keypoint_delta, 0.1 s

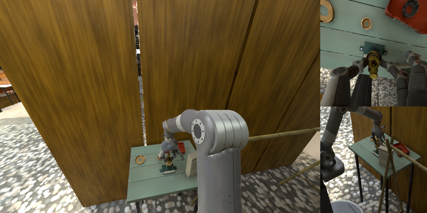R 62 658 540, 0 100 0, 95 0 32, 29, tips 0 -27 175, 30 94 176, 0 25 178, -30 94 176. Base. Camera 776, 0 42 91, 100 0 0

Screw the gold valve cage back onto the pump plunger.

R500500500514500504485500496t500508498i500500500m500486495r500500500 B500500500
